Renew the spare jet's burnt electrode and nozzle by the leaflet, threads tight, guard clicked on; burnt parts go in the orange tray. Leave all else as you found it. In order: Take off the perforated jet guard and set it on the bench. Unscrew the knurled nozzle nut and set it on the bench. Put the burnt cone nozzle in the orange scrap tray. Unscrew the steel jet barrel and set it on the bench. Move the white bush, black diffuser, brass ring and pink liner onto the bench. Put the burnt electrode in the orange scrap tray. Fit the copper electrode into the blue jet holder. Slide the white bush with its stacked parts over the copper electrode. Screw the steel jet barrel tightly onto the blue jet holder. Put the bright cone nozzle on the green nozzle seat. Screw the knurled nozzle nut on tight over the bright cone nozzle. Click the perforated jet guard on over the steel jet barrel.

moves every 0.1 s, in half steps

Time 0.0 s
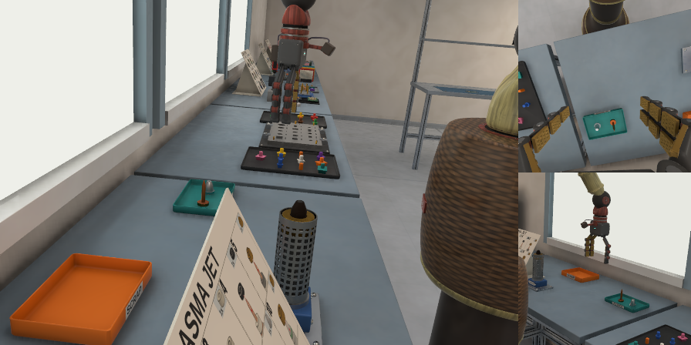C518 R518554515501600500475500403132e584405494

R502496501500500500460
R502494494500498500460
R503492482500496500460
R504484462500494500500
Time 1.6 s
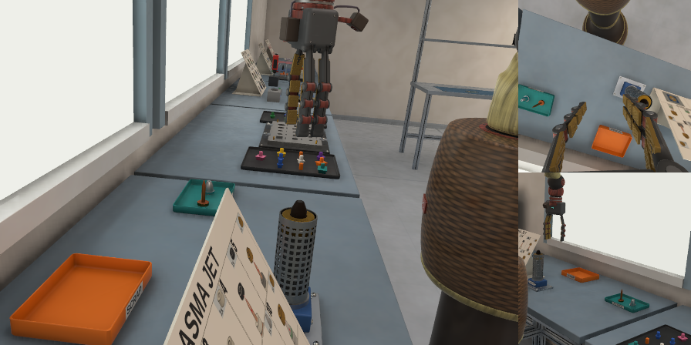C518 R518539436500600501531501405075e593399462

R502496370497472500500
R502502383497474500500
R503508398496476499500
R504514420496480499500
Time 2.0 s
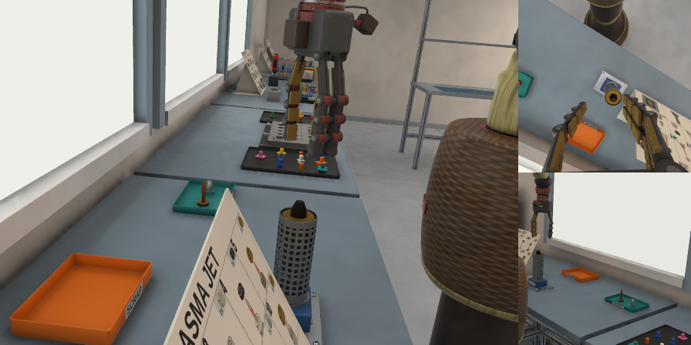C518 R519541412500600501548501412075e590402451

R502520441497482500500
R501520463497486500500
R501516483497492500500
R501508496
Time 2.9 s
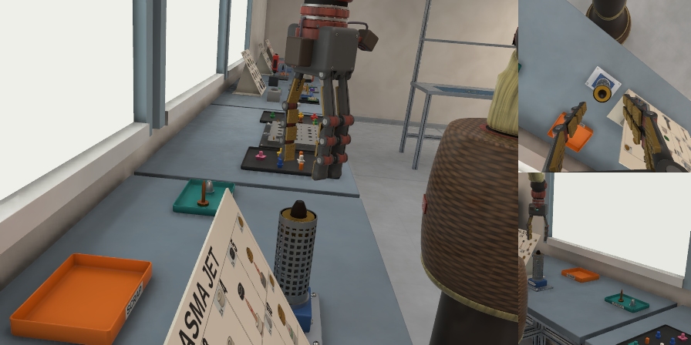C518 R518546405500600500556500417075e587406445

hold
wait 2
R505496504
R506494505
hold
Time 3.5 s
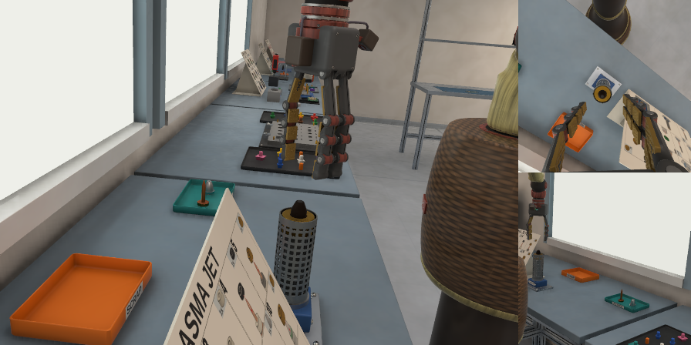C518 R519545405500600500556500417075e587406445

R504494501
hold
hold
R503508502
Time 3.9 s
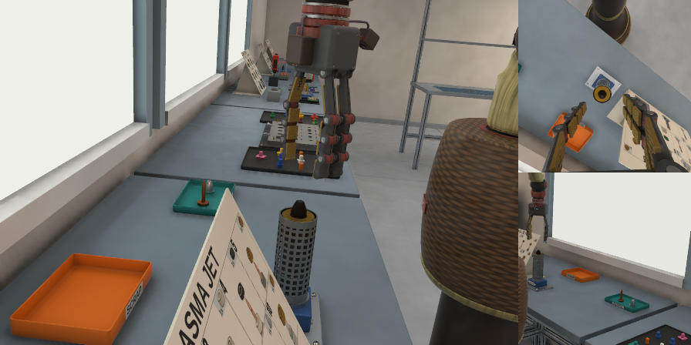C518 R519545405500600500556500417075e587406445

R502524504
R499550507
R498570509
R500584510
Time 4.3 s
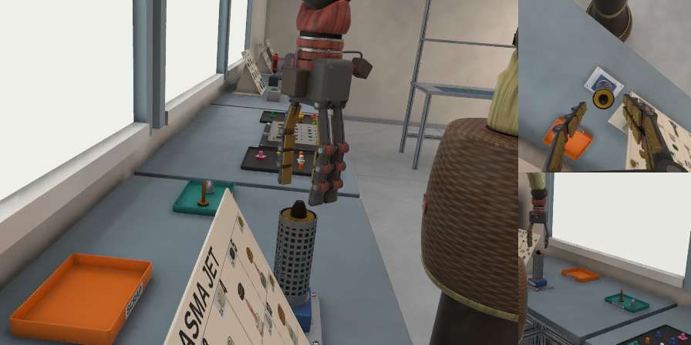C518 R518558406500600500556500417075e582410443

R501584506
R504572505
R503556502
R503534502
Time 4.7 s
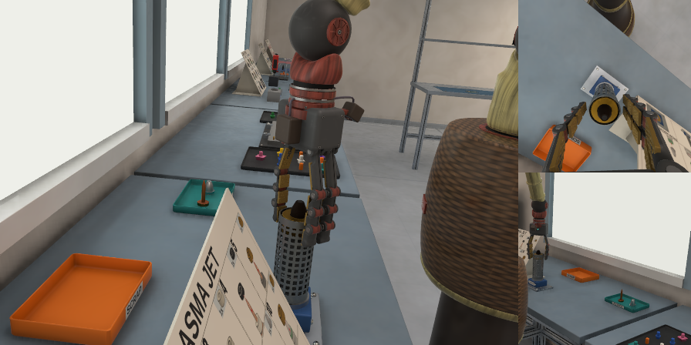C518 R518573407500600500556500417075e575419439

R503520502
R502506501
hold
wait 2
R502496501500500500460
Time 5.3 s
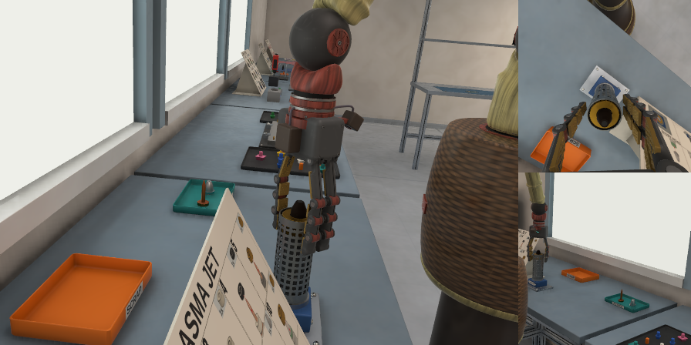C518 R518575407500600500556500417075e573421438

R502496501500500500460
R503498502500500500460
R503498502
hold
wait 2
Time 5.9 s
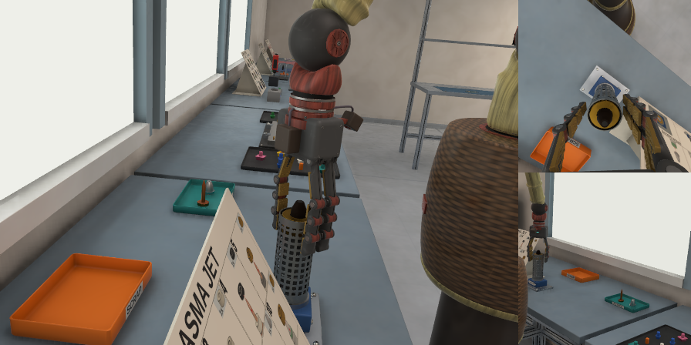C518 R518575407500600500556500417075e573421438

hold
hold
R502496501500500500460
R502496501500500500460
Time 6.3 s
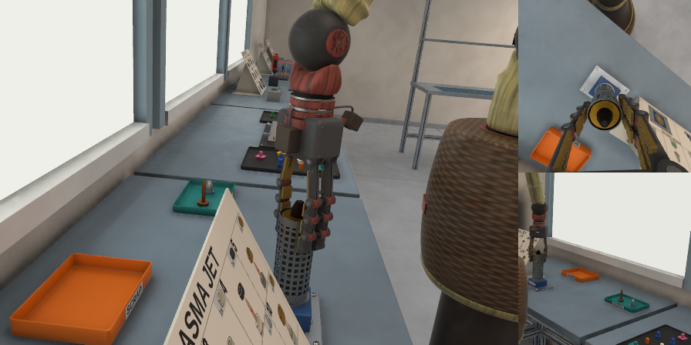C518 R518575407500600500556500417057e573421438

R503496500500500500490
R504496501500500500490
R503496502499500502490
R503492502
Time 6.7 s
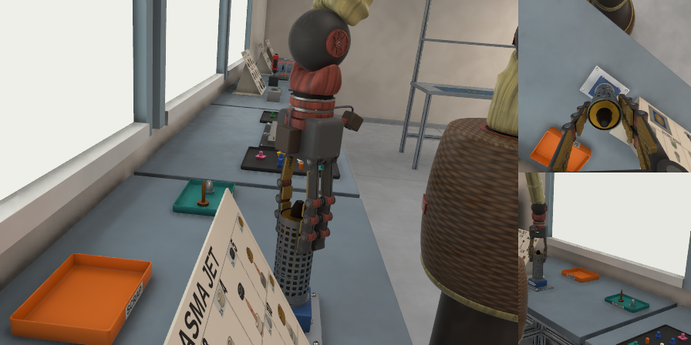C518 R518575407500600500556500417057e573421438

R502486501
R502476501500500500500
R502464501
R502446501
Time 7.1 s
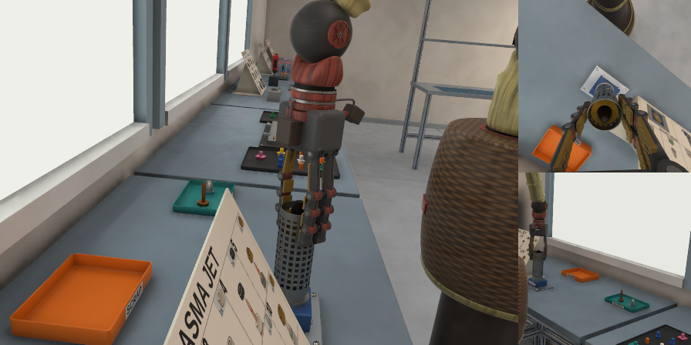C518 R518571407500600500556500417057e575418439

R502432501
R504422501
R504414501
R502410501
